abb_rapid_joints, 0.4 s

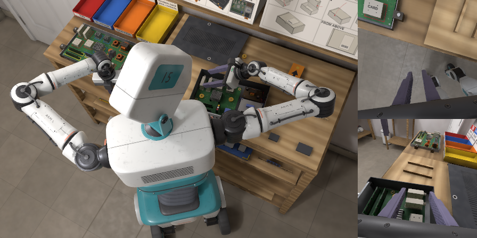R joints 90 89 -112 120 -57 30 -57, 423 -237 85, 40 68 -62, 86 -51 0, 65. L joints 111 40 -113 111 -78 76 51, 421 170 107, -1 0 -100, -25 -97 0, 26. Torso joints 379. Base. Camera -433 -78 1448, 45 1 -89, -18 -98 -10
T_ROB_R: MoveAbsJ [90.3,89.1,-112.4,120.4,-57.2,29.8,-57.3], vmax, fine, tool0;
T_ROB_R: g_MoveTo 64.7;
T_ROB_L: MoveAbsJ [110.8,40.4,-113.2,110.7,-77.9,76.1,51.0], vmax, fine, tool0;
T_ROB_L: g_MoveTo 25.8;
Set_torso [378.9];
Set_base [0.0,0.0,0.0];

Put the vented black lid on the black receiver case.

T_ROB_R: MoveAbsJ [91.5,90.3,-110.5,121.4,-58.2,32.3,-54.6], vmax, fine, tool0;
